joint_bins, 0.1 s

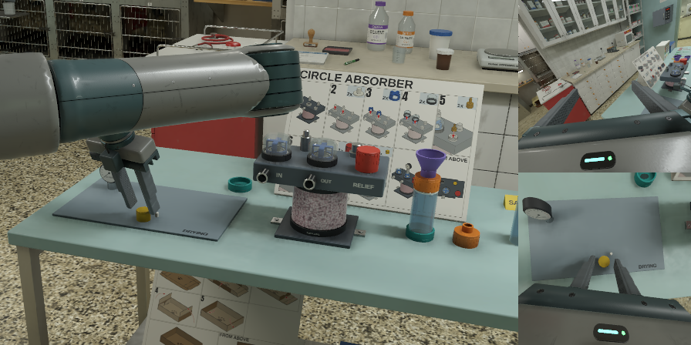R joints 91 38 -106 125 -120 79 96, 568 -159 43, 36 -3 -93, -6 -100 0, 46. L joints 57 35 -10 138 -125 89 19, 601 183 443, 83 -52 -20, -55 -82 -17, 128. Torso joints 675. Base. Camera -390 -825 575, 85 37 -37, 41 -91 3

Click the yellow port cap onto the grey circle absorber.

126 128 128 127 126 128 129 91 128 128 128 128 128 128 128 255 128 128 128 128
